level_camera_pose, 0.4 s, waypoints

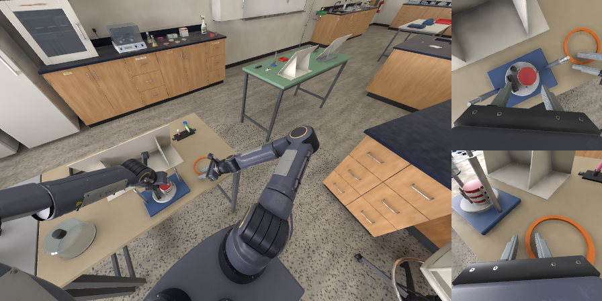R -135 721 462, -77 62 15, 20 1 98, 35. L -298 610 338, -6 94 34, 99 1 15, 62. Base. Head -37 49. Camera 743, 0 75 66, 100 0 0
R466680365423562515520501598035 L425653334494594534599501515062 B500500500 E500500

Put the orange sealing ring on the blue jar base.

R466681366423562515521502598035 L426653334495594534599500515062 B500499500
